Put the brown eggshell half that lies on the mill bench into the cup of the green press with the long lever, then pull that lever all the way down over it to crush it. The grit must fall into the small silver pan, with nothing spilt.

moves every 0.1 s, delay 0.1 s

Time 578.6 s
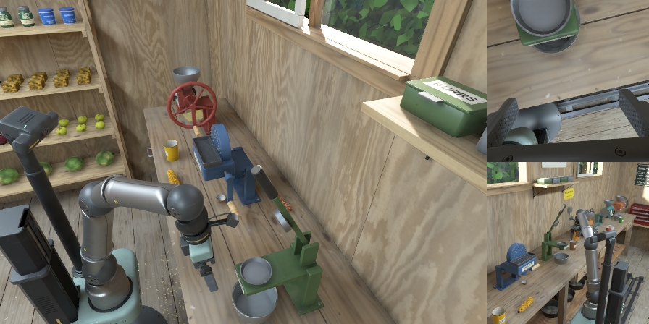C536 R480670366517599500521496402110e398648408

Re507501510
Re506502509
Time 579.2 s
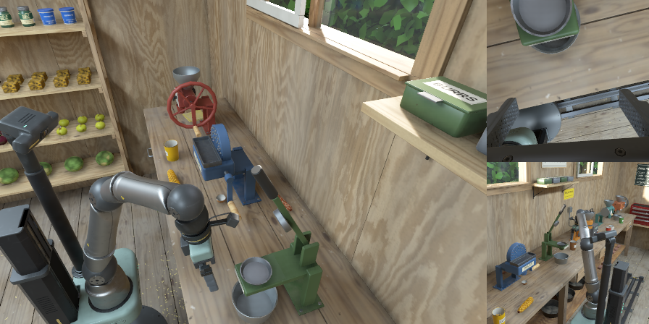C536 R480670366517599500521496402110e403649414

Re512505512
R500500500500500500460e512505512
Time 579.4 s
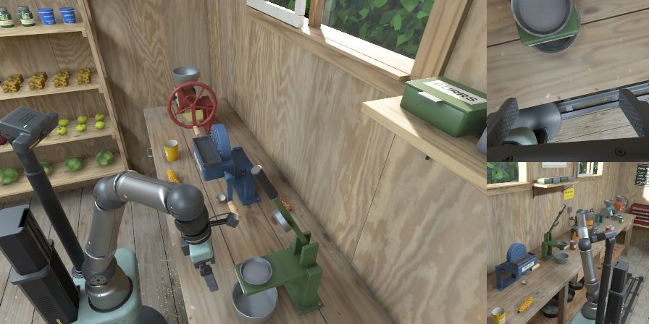C536 R480670366517599500521496402110e405650416

R496500510499494499500
R490501524498486497500
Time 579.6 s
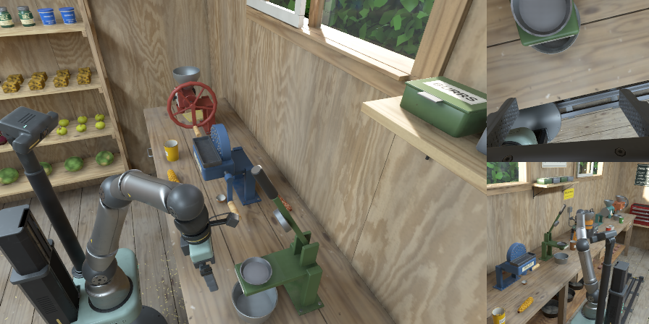C536 R480670366517599500521496402106e408651419

R485501534498481496500e442483493
R485504538498479496500e431485472
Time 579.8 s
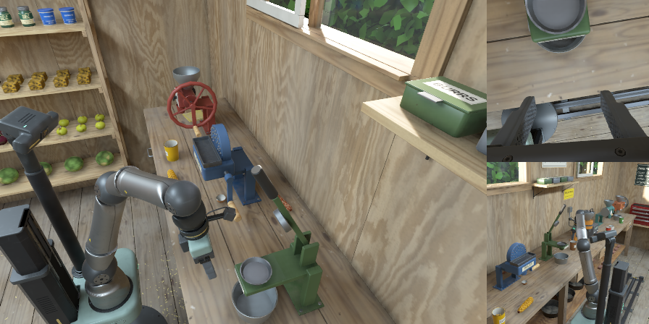C536 R478670371519598500531494405070e401648421

R484507542497479495500e431491454
R483512548497478495500e440500447
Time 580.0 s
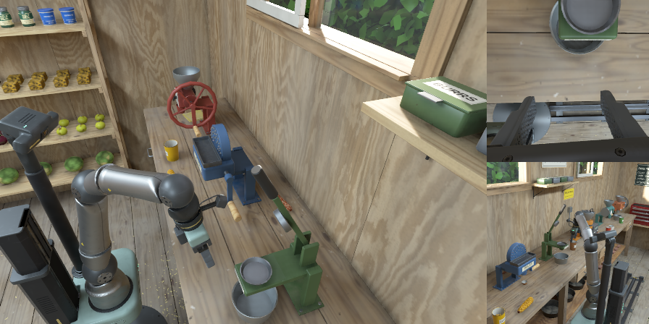C536 R475671380522597502545492411070e385645415

R483513549496476494500e454506453
R487512541494471493500e467508463
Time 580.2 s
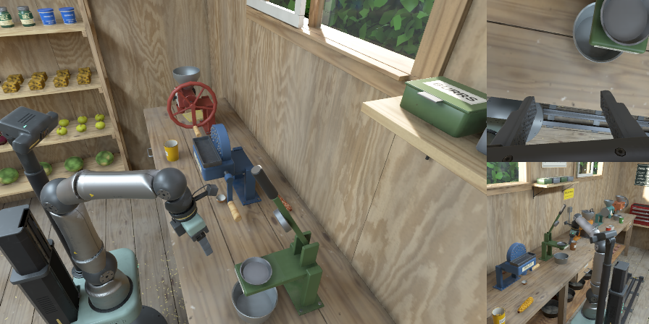C536 R471674390526597504559487420070e371645403

R490512535493467491500
R491517536492466491500e481511465
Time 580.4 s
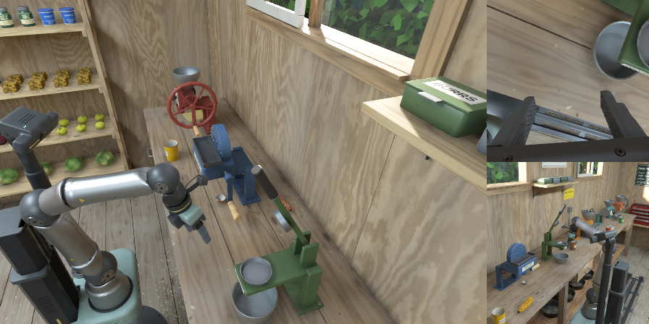C536 R468676400530595505574480436070e364646395

R489520541491467490500e488514462
R489524547490467490500e492513468
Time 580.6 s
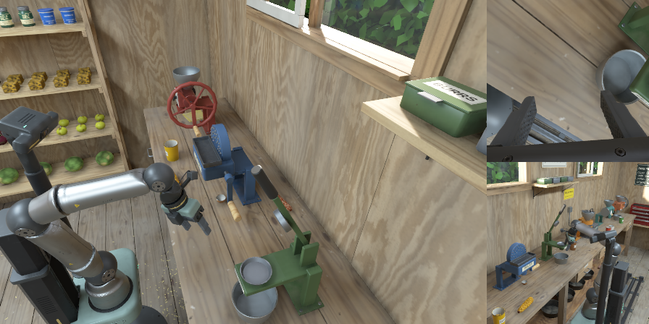C536 R466680408536593507586470459070e359649387

R487527550489467490500e496510477
R487528551488467489500e498506486
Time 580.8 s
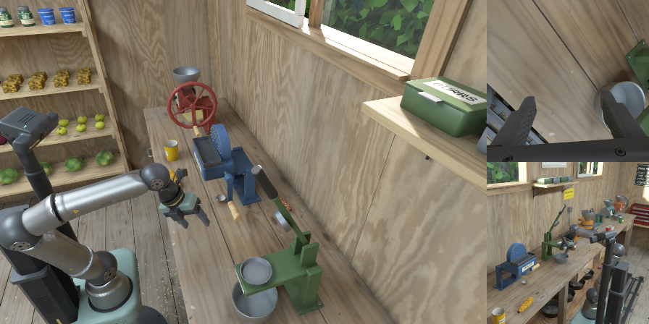C536 R463685418541591510591461485070e358652380

R487527551487468488500e499503493
R487527552486469488500e504500497
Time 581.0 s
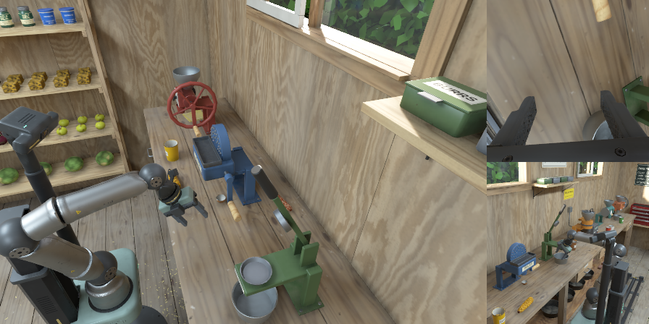C536 R461692430546588512587453513070e357653377

R487527552486469488500e509499500
R486527551485470488500e511496506
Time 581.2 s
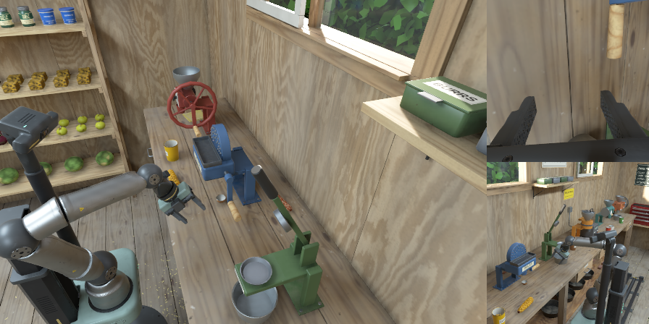C536 R458698441551585514576448538070e358653376

R486527551484470487500e512493512
R487527551483471487500e513491520
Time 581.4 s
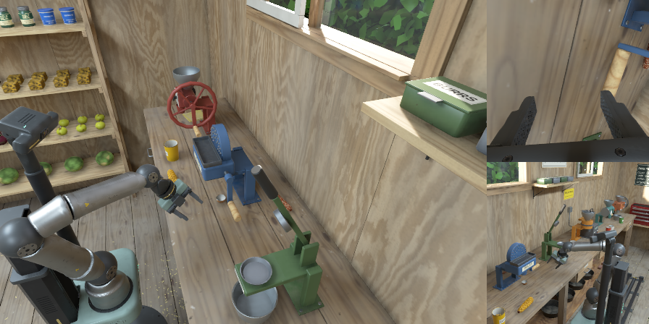C536 R455704453555582517559447561070e360652377

R488526548482472486500e513490525
R492522542481472486500
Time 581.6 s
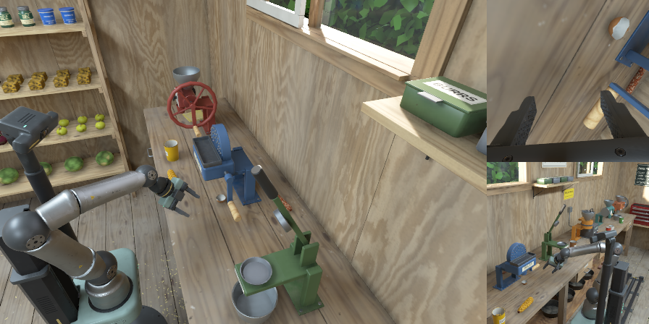C536 R452710464559578519538452579070e363650382

R497518535482474486500
R503517533483477487500
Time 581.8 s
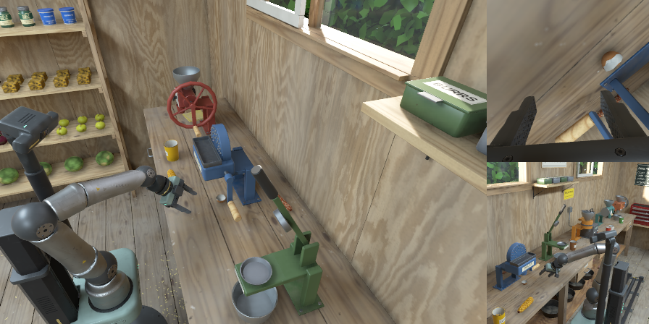C536 R450715474564574521515462591070e366648388

R509517531485481489500
R518517528487484490500
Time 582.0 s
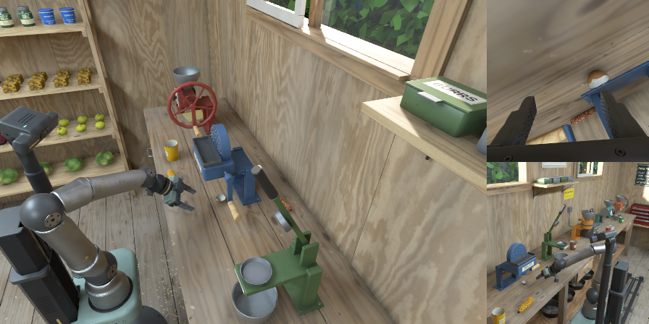C536 R450719482567571523494474596070e368646395

R524515522488485491500
R524511516489488492500
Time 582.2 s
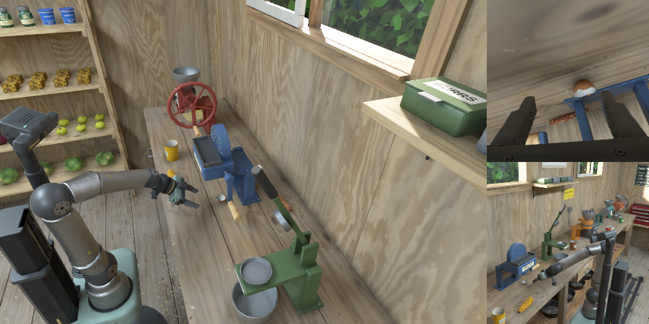C536 R454723488569568524480486597070e370645404

R520506510492491494500
R511503504496495497500
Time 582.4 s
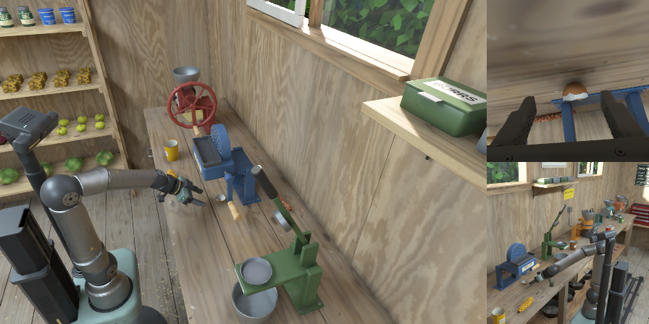C536 R459726492571566525470496595070e373644411

R503500500
hold
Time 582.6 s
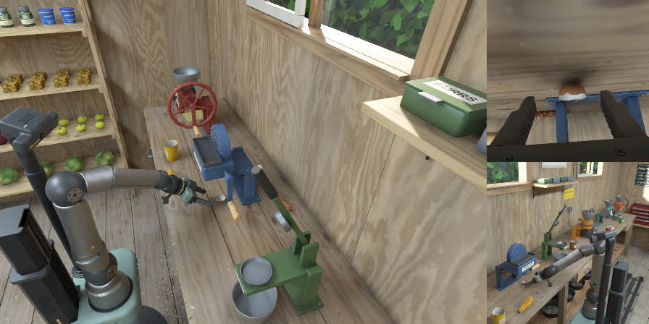C536 R462726493571565526465500594070e374644414

hold
R510502505501500500497
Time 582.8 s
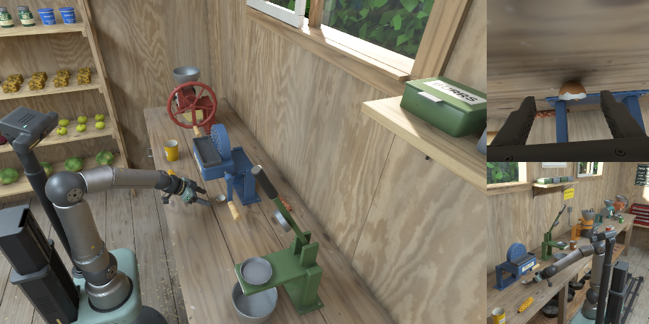C536 R462726493572565526466500594070e374644414

R519505510500500500496
R524508511500501500497
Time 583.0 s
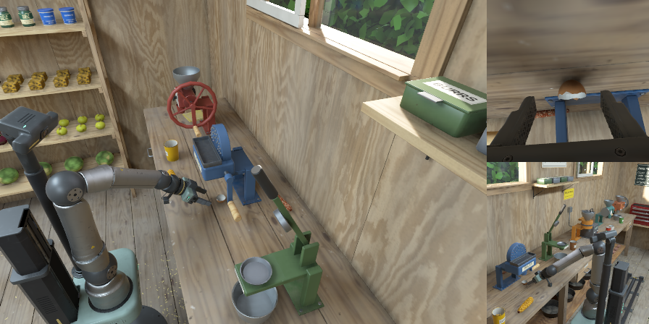C536 R464726494572564527465500594067e375644415

R524508510
R522508509
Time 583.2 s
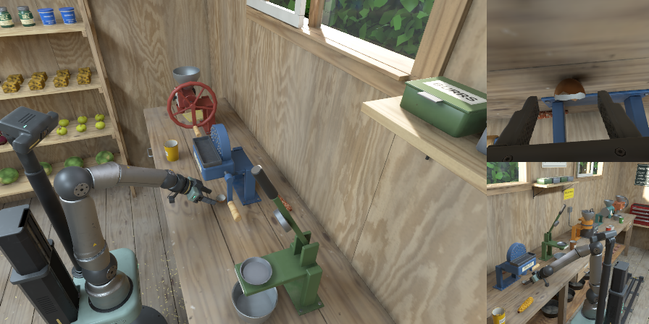C536 R469728496572565526466500594064e377644421

R518507508
R514506506
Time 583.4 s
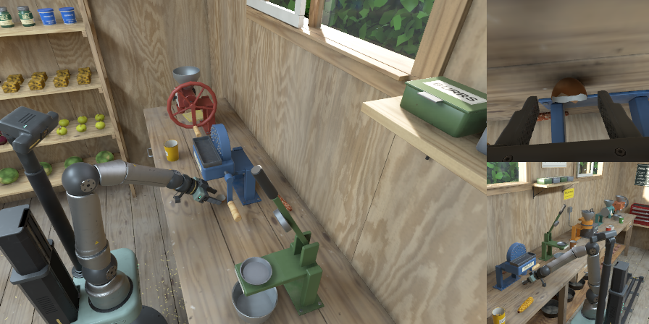C536 R474730498572565526466500594064e380645426

R510505503
R505502501500500499497
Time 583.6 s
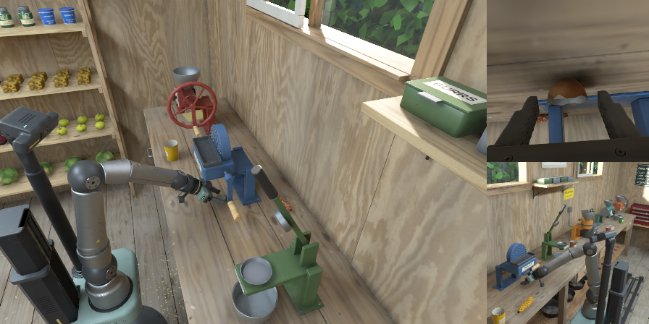C536 R477732500572565526466500594064e382646430

R501501500500500499497
hold
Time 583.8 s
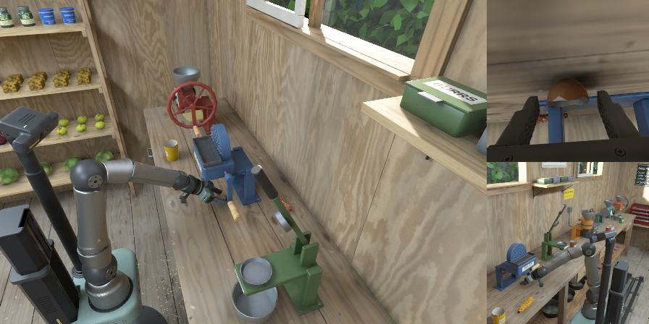C536 R479732500572564526466500594061e382646431

R500500500500500500497
hold
